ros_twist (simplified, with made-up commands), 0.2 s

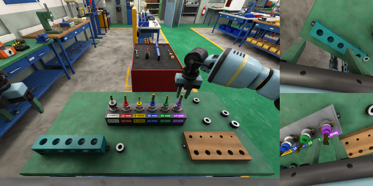R 510 -220 204, 2 0 -100, -17 -99 -1, 30. L 352 439 260, 1 1 -100, 35 -94 0, 90. Base. Head 0 42. Camera 93 0 600, 74 0 -67, 0 -100 0

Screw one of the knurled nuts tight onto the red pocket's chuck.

right_twist: {linear: {x: -0.037, y: 0.057, z: 0.114}, angular: {x: 0.00, y: -0.01, z: 0.09}}
right_gripper: {position: 0.030}
left_twist: {linear: {x: 0.000, y: 0.000, z: 0.000}, angular: {x: 0.00, y: 0.00, z: 0.00}}
left_gripper: {position: 0.090}
cmd_vel: {linear: {x: 0.000, y: 0.000}, angular: {z: 0.00}}
head: {pan: 0.00, tilt: 0.00}
